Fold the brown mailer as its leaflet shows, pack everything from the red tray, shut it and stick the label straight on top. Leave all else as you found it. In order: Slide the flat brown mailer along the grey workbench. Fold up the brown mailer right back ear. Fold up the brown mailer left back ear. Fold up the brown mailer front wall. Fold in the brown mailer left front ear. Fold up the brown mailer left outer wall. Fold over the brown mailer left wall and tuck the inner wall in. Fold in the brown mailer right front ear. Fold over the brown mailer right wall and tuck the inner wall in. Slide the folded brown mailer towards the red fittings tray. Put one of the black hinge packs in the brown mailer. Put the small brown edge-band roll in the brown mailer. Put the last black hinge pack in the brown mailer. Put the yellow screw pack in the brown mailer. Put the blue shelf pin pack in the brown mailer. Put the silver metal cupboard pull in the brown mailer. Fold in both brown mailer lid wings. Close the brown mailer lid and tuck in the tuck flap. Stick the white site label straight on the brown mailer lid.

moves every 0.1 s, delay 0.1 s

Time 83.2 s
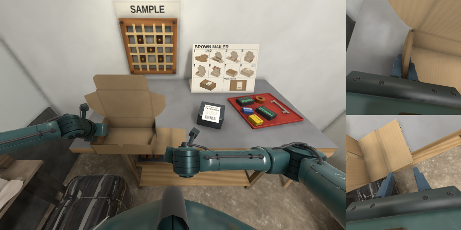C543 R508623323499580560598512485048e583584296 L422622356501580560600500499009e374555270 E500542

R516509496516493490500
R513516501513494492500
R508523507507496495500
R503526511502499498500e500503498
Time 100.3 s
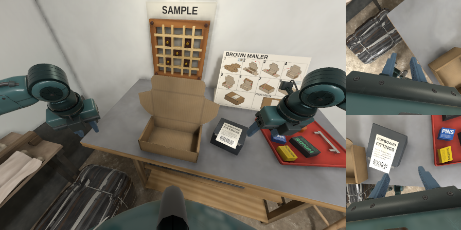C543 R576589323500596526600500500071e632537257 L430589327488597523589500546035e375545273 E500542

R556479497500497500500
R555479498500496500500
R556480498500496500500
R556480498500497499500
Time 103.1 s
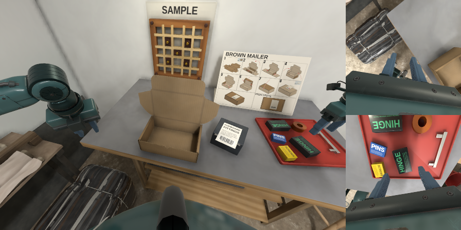C543 R639600334500600500598500520071e631539259 L430589328488597523589500546035e375545274 E500542

R499543500500499500500
R500541500500499500500
R500533500
R500525500
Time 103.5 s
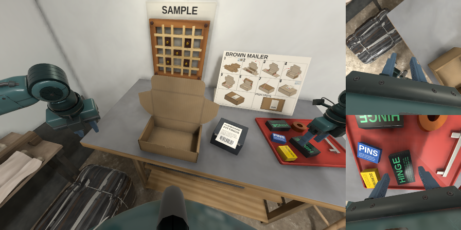C543 R639618334500600500598500522071e630543261 L430589328488597523589500546035e375545274 E500542

R500521500
R500519500
R500512500
hold
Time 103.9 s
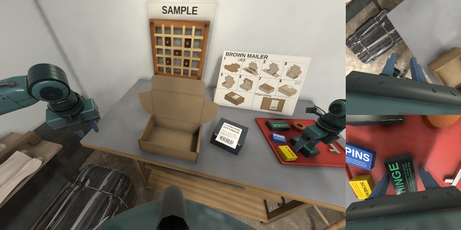C543 R639627334500600500598500522071e629546264 L430589328488597523589500546035e375545274 E500542

R500503500500500500460
R500503500500500500460
R500503500500500500460
R501503500500500500460
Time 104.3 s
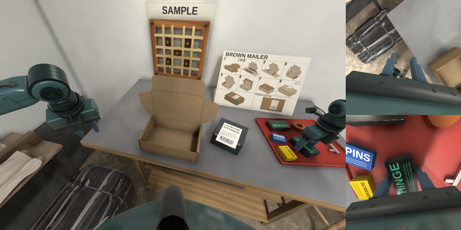C543 R639627334500600500598500522054e630546264 L430589328488597523589500546035e375545274 E500542

R500503500500500500460
R500503500500500500490
R500503500500500500490
R501503500500500500490
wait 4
R500484500
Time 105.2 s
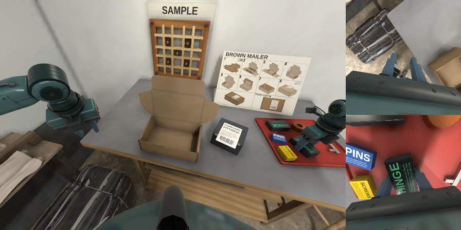C543 R639627334500600500598500522052e630546264 L430589328488597523589500546035e375545274 E500542

R500465500
R496452499500499500500
R489453497500498500500e503486491 Le499500500
R472463496500495500500
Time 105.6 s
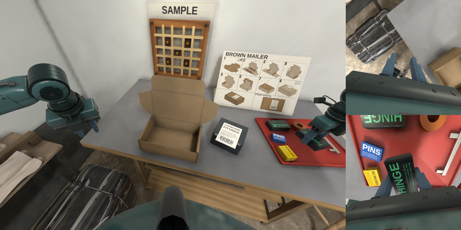C543 R638611334500600501597500523052e631543260 L430589328488597523589500546035e375545274 E500542

R454475494499491500500
R443484492499488500500
R438489492500488500500
R437492492500488501500
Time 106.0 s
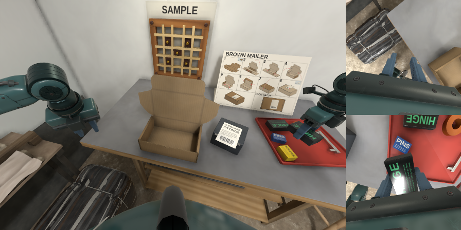C543 R617601331501600500593499536052e632540257 L430589328488597523589500546035e375545274 E500542

R437493492499488501500
R436493492499488500500e493493519
R436492492500487500500
R436491492500487501500
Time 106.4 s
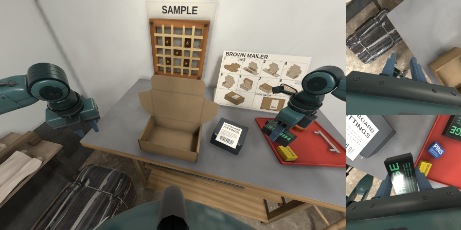C543 R590598327501600500585499552052e630538262 L430589328488597523589500546035e374545274 E500542

R437492491499488501500
R437493491500488501500
R437493492500488500500e475492538
R436493493500487500500e469489541
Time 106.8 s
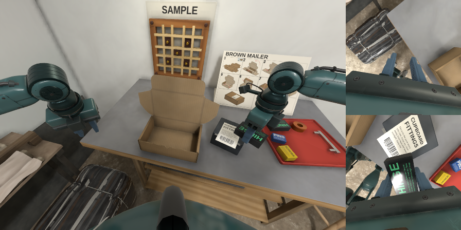C543 R562594324500600500574500567052e623536276 L430589328488597523589500546035e375545274 E500542

R436494495500487501500e463490541
R437496500500487501500e458493540
R437499505500487500500e453496539
R438503511500488500500e448499536
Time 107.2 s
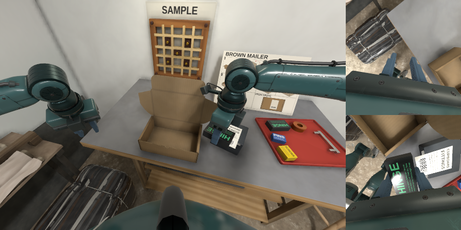C543 R535592323500600500559500581052e608532294 L430589328488597523589501546035e375545274 E500542

R439507516500488501500e445503531
R441510520500487501500e443506526
R443512524501487500500
R444513527501488500500
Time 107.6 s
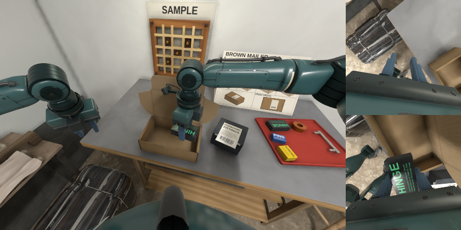C543 R508596330501600499543500590052e583533308 L430589328488597523589500546035e375545274 E500542

R446515527501489501500
R456522523501490501500
R469529518501493501500
R485534511501496500500e480517499
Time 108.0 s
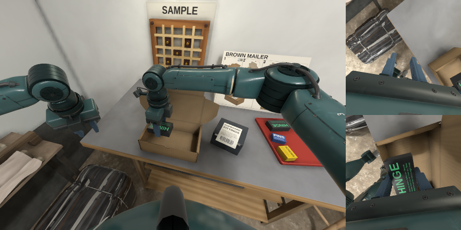C543 R487604340500600499528500596052e559539313 L430589328488597523589500546035e375545274 E500542

R496538505e490517499
R501539502e496519499
R502537502e498520498
R502527502e499514498
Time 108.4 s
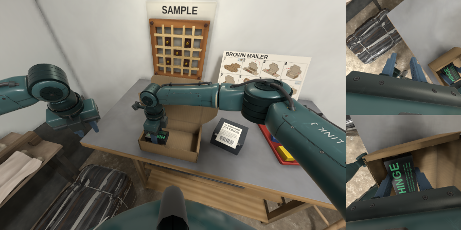C543 R484620342500600500525500597052e552547313 L430589328488597523589500546035e375545274 E500542

R501518501
R501510500
hold
hold
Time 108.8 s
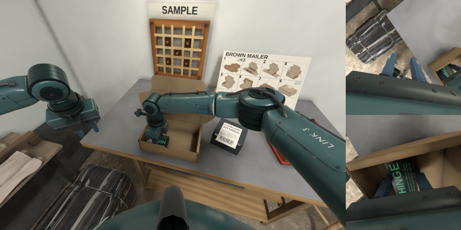C543 R484627342500600500526500597052e551552312 L430589328488597523589500546035e375545274 E500542

R500500500500500500510
R500500500500500500509
hold
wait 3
R500497500
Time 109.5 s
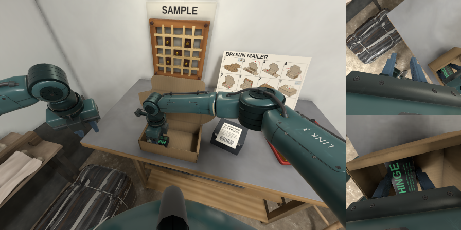C543 R484627342500600500526500597061e551552312 L430589328488597523589500546035e375545274 E500542

R500481500
R500463500
R500454499
R503455498500501500500e508475502
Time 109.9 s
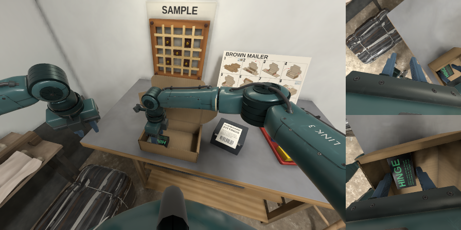C543 R484619342500600500526500597061e552548313 L430589328488597523589500546035e375545274 E500542

R514461492500505500500e519476501
R527469486501511501505e536479499
R542482479502516501500e549485496
R552495474502519501508e558492491
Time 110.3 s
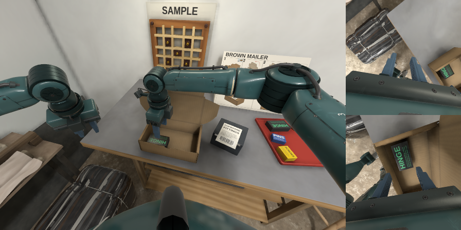C543 R491602339499600502534499594061e562538313 L430590328488597523589500546035e375545274 E500542

R557500471502521501500e559495486
R558501471502522500500e560494480
R559501475502522500500
R560501479502523501504
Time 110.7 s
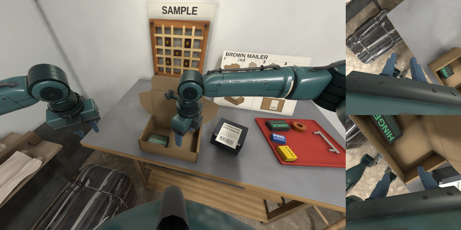C543 R514600327499600506560495580069e587534307 L430589328488597523589500546035e374545274 E500542

R562501486502523501500
R563501494502523501500
R564500503503523501500e546501455
R563500511503523500500e536501458
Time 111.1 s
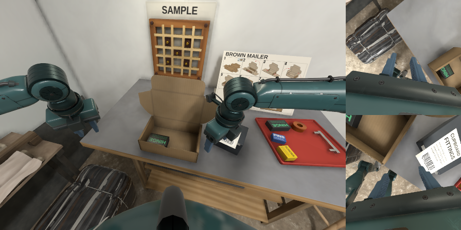C543 R541600320500599510584494554073e611535291 L430589328488597523589500546035e374545274 E500542

R562500517502522500500e528504462
R561500521502522501500e522505466
R560499523503522501500e517503470
R560500523503521500500
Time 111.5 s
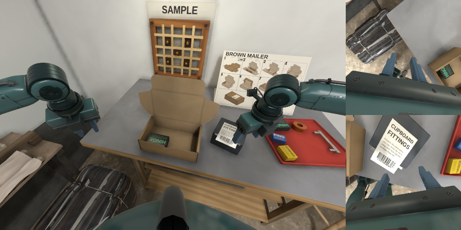C543 R568600327503599514597494523073e625536273 L430589328488597523589500546035e375545274 E500542

R560499524503521500500
R560499524503521500500
R560499523503521501500
R560499523503521501500
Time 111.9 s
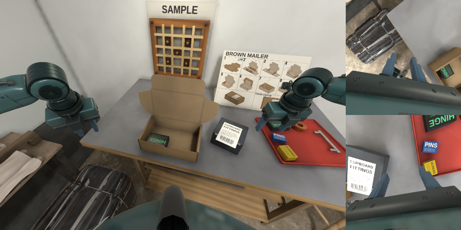C543 R594599337507598516599494490073e629538264 L430588328488597523589500546035e375545274 E500542

R560499523503521500500e500499500
R559499524503521500500e497497507
R559499524504521500500e495497513
R559499524504521500500
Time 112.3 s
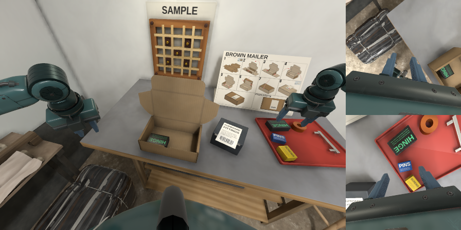C543 R621599347511598517591496459073e629538264 L430589328488597523589500546035e375545274 E500542

R559499524503521501500
R555499522503520501500
R533499514502513500500
R510499506
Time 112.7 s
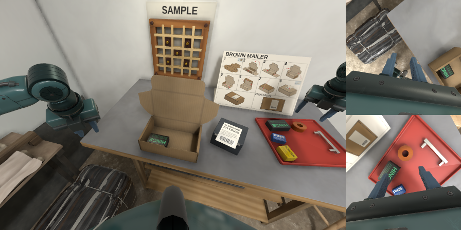C543 R647599357515597517574500432073e625539274 L430589328488597523589500546035e374545274 E500542

hold
hold
hold
hold
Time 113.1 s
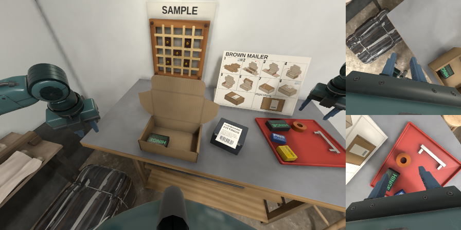C543 R649599358517597517571500430073e624539276 L430589328488597523589500546035e375545274 E500542

hold
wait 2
R503515504
R506530507500500500503
R507537508
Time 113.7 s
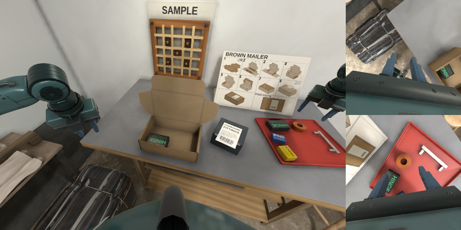C543 R650603359517597517571500430073e623540277 L430589328488597523589500546035e375545274 E500542

R507535508
R505531507
R504529505
R502525502
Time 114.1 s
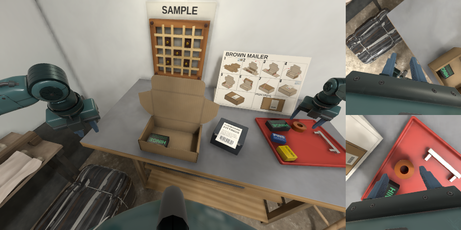C543 R653618362516597517571500430076e618548284 L430589328488597523589500546035e375545274 E500542

R501520501501500499500
R500511500
hold
hold
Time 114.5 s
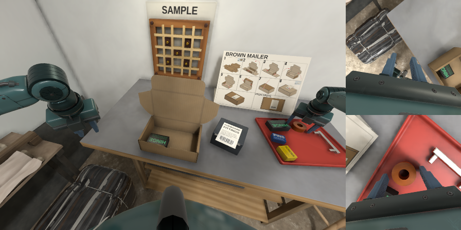C543 R653625363517597518571500430076e615552286 L430589328488597523589500546035e374545274 E500542

R501500500500500500460
R501500500500500500460
R500500500500500500460
R499500500500500500460
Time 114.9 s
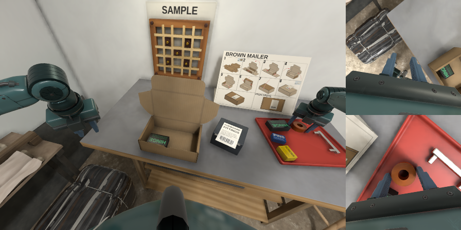C543 R653625363517597518571500430059e615552286 L430589328488597523589500546035e375545274 E500542

R500500500500500500460
R500500500500500500490
R500500500500500500490
R500500500500500500490
hold
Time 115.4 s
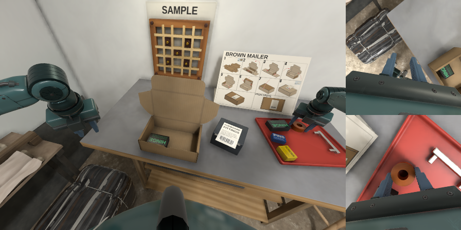C543 R653625362517597518571500430053e615552286 L430589328488597523589500546035e375545274 E500542

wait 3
R500480500e505485498
R499461500e510478493
R495453497e513475488
R488456495499499500500
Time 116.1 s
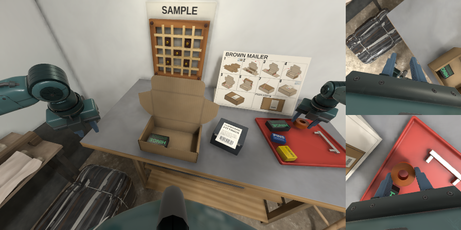C543 R653617363517597518571500430053e617547284 L430589328488597523589500546035e375545274 E500542

R474467491499497500500
R459479487500496501500
R449486483500496501500
R443491481500495500500
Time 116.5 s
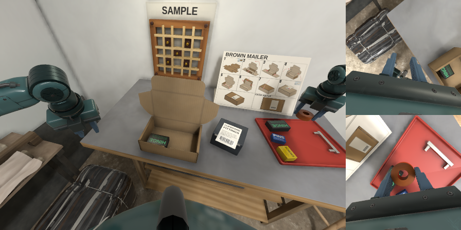C543 R642602359517597518574500432053e624540275 L430590328488597523589500546035e375545274 E500542

R440493480500494500500
R439493480499495501500e504495490
R439493480499495501500e501494497
R438493480499495501500e499497502
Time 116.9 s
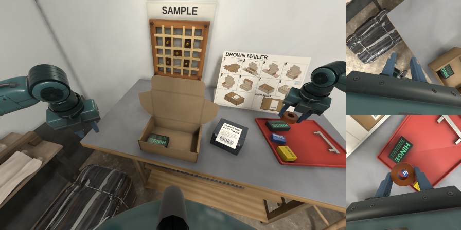C543 R617598351516597520579500438053e628538267 L430589328488597523589500546035e374545274 E500542

R438493481499494501500e497495506
R439494481499494500500
R438494480500495500500
R438493480500495501500
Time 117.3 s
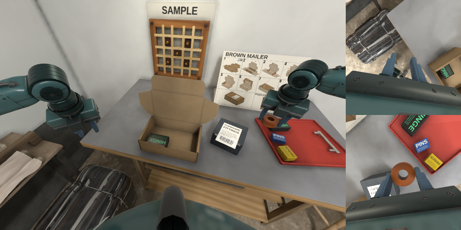C543 R590595342514597520583499445053e627536270 L430589328488597523589500546035e374545274 E500542

R439493480499494501500
R438494481499494501500e480490529
R437495484500495500500e472488535
R437496489500495500500e466491538
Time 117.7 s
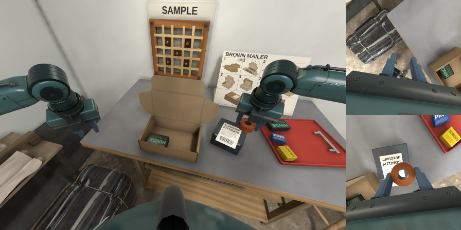C543 R563592333512597521588500452053e620533280 L430589328488597523589500546035e374545274 E500542

R437499497499494500500e458493540
R437502505499494501500e452496539
R438505513500494501500e450500535
R441508521501494501500e448503530
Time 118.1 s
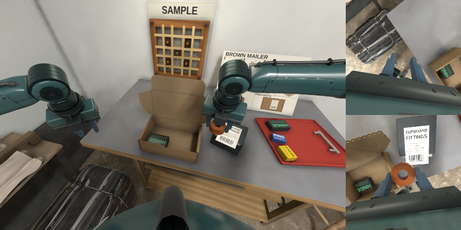C543 R536591332510597521591499459053e602529298 L430589328488597523589500546035e375545274 E500542

R443510527501494500500e445507526
R445512530500494500500e445509521
R446512532500494501500e444509516
R447512533501495501500
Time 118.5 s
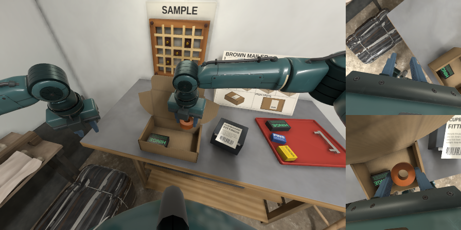C543 R511595342509597522594499467053e578532310 L430589328488597523589500546035e375545274 E500542

R455518529501495501500
R465525523501496501500
R480532515501498500500
R493537507
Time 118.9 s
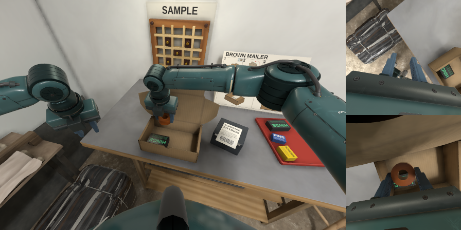C543 R490603354506597522596500474053e556539313 L430589328488597523589500546035e375545274 E500542

R501539503
R502538501e497518499
R501531501e498513498
R501521501
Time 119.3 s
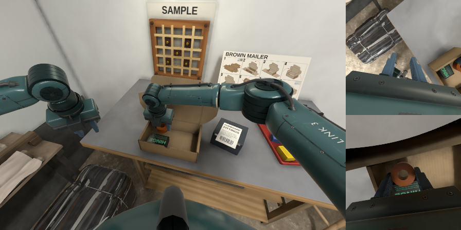C543 R488620355506597523597500474053e552547313 L430589328488597523589500546035e374545274 E500542

R501511501
hold
hold
R500500500
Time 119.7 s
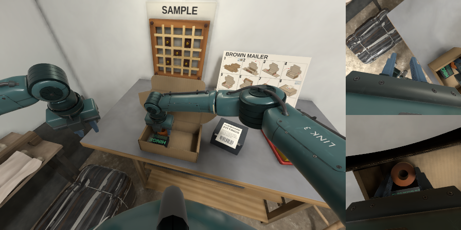C543 R489626356506597523597500474053e551551312 L430589328488597523589500546035e375545274 E500542

R500500500500500500510
R500500500500500500509
hold
hold
hold
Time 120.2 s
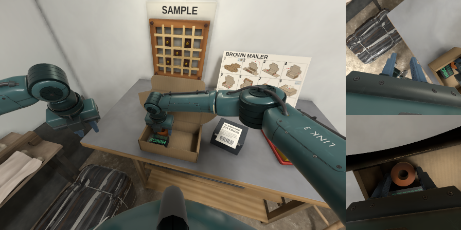C543 R489626356506597523597500474062e551551312 L430589328488597523589500546035e375545274 E500542

R500487500
R500469500
R500459499
R501457499e506475502
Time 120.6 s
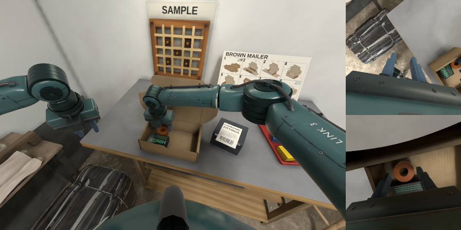C543 R489617356506597523597500474062e552547313 L430589328488597523589500546035e375545274 E500542

R509461492500503500500e513476501
R521467483500506500504e526479500
R534480473500510500500e537483498
R543492466500513500506
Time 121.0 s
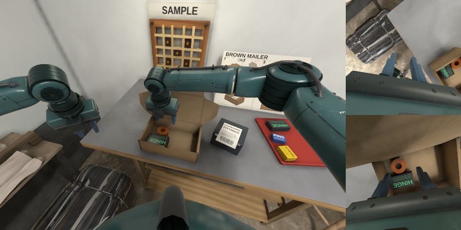C543 R495601351507597524595500468066e559538313 L430589328488597523589500546035e375545274 E500542

R548499463499514500500
R550501464499515500500
R553501469499515500500e548496485
R556501474499515500500e548497481
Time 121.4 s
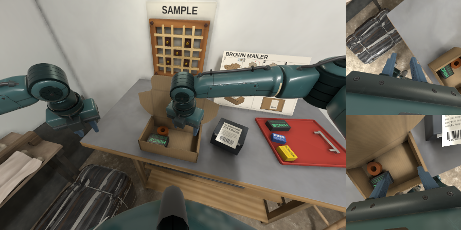C543 R516600335512597521586501449068e579534310 L430589328488597523589500546035e375545274 E500542

R559500481499516500500e549498476
R561501488499516499503e548500472
R561501494499515499500e547502468
R562500499500515500500e542501465
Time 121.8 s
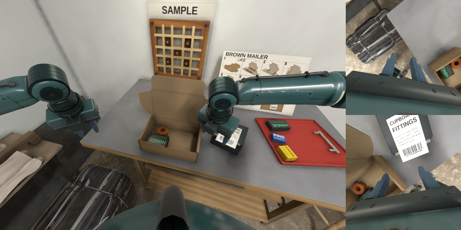C543 R541600328516597518572500431071e601533299 L430589328488597523589500546035e374545274 E500542

R562500503500515500500
R561499505499514500500
R561499507499514499500
R560499510500515499500
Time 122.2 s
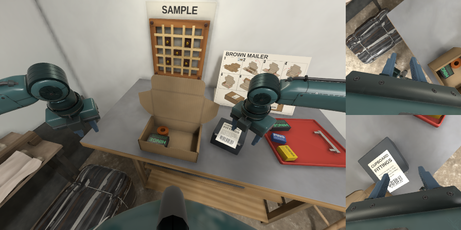C543 R568599329519597513555500417071e618534283 L430589328488597523589500546035e374545274 E500542

R558500516500515500500e514502478
R556500521500515500500e509501485
R552499528500515500500e502499496
R548499534500515499500
